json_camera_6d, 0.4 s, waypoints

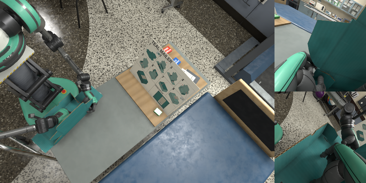R -443 165 1096, 0 44 90, 43 -81 40, 48, tips 15 4 126, 15 90 128, 6 45 63, -10 43 56, -22 42 51. L -318 133 1103, -39 92 9, -92 -39 3, 0, tips 16 -34 107, 19 -52 108, 7 -46 62, -10 -43 56, -22 -42 51. Base. Camera 1141, 12 -37 -92
{"right": {"position": [-0.443, 0.165, 1.096], "rotation": [-0.902, -0.386, 0.193, 0.431, -0.811, 0.396], "gripper": 0.048, "thumb": [0.015, 0.004, 0.126], "index": [0.015, 0.090, 0.128], "middle": [0.006, 0.045, 0.063], "ring": [-0.010, 0.043, 0.056], "little": [-0.022, 0.042, 0.051]}, "left": {"position": [-0.318, 0.133, 1.103], "rotation": [-0.062, 0.068, -0.996, -0.919, -0.394, 0.031], "gripper": 0.000, "thumb": [0.016, -0.034, 0.107], "index": [0.019, -0.052, 0.108], "middle": [0.007, -0.046, 0.062], "ring": [-0.010, -0.043, 0.056], "little": [-0.022, -0.042, 0.051]}, "base": [0.000, 0.000, 0.000]}

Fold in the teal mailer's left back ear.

{"right": {"position": [-0.441, 0.172, 1.100], "rotation": [-0.904, -0.386, 0.186, 0.428, -0.808, 0.404], "gripper": 0.056, "thumb": [0.015, -0.002, 0.126], "index": [0.016, 0.096, 0.127], "middle": [0.006, 0.044, 0.068], "ring": [-0.010, 0.042, 0.059], "little": [-0.021, 0.040, 0.055]}, "left": {"position": [-0.314, 0.135, 1.103], "rotation": [-0.059, 0.069, -0.996, -0.920, -0.392, 0.027], "gripper": 0.000, "thumb": [0.020, -0.050, 0.098], "index": [0.022, -0.037, 0.098], "middle": [0.007, -0.045, 0.063], "ring": [-0.010, -0.043, 0.056], "little": [-0.022, -0.042, 0.051]}, "base": [-0.003, 0.000, 0.000]}
